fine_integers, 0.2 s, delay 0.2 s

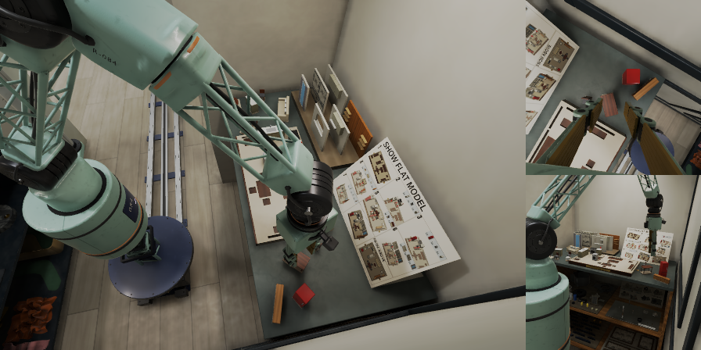R 701 -427 178, 3 -9 -100, -95 -31 0, 55. Base. Camera 540 -605 949, 14 52 -84, 96 -28 -1
70091,-42694,17782,24895,-18154,1257,5513,0,0,0

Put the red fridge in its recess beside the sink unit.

69590,-52713,17288,25265,-17246,1723,5512,-1,22,-1
